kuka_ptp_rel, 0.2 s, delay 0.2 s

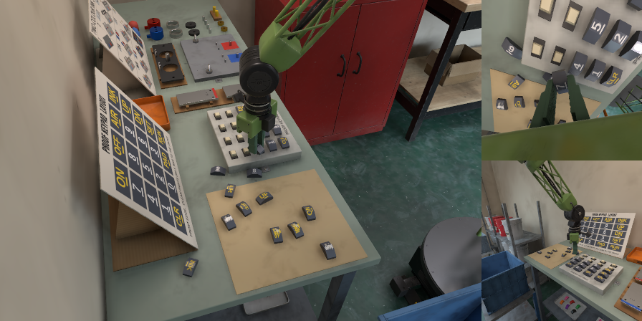R joints 4 50 93 0 37 38, 932 -65 913, 0 0 -100, -68 -73 0, 20. Torso joints 708. Base. Camera 1039 676 1613, -6 -71 -70, -100 9 0

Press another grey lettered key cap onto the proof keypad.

PTP_REL {A1 0.35, A2 0.64, A3 -1.36, A4 -0.73, A5 0.81, A6 11.38}
GRIP(10.4)
